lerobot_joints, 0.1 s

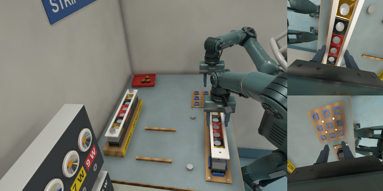R joints 150 68 -123 125 -60 100 147, 316 -290 132, 0 -1 -100, -100 8 0, 40. L joints 146 6 -116 107 -36 65 161, 316 -27 111, 1 -1 -100, 100 -6 1, 57. Torso joints 220. Base. Camera 440 645 715, 19 -81 -56, -98 -15 -12
{"right_j1.pos": 150.4, "right_j2.pos": 68.3, "right_j3.pos": -122.7, "right_j4.pos": 124.6, "right_j5.pos": -59.9, "right_j6.pos": 99.6, "right_j7.pos": 147.0, "right_grip.pos": 37, "left_j1.pos": 146.0, "left_j2.pos": 5.8, "left_j3.pos": -116.5, "left_j4.pos": 107.2, "left_j5.pos": -36.4, "left_j6.pos": 65.2, "left_j7.pos": 161.5, "left_grip.pos": 52, "t1.pos": 219.8, "forward.pos": 0.0, "left.pos": 0.0, "turn_left.pos": 0.0}

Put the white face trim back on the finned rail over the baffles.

{"right_j1.pos": 150.4, "right_j2.pos": 68.4, "right_j3.pos": -122.7, "right_j4.pos": 124.7, "right_j5.pos": -59.9, "right_j6.pos": 99.6, "right_j7.pos": 147.0, "right_grip.pos": 37, "left_j1.pos": 145.4, "left_j2.pos": 5.4, "left_j3.pos": -116.9, "left_j4.pos": 107.7, "left_j5.pos": -36.9, "left_j6.pos": 64.1, "left_j7.pos": 161.8, "left_grip.pos": 41, "t1.pos": 219.9, "forward.pos": 0.0, "left.pos": -0.1, "turn_left.pos": 0.0}
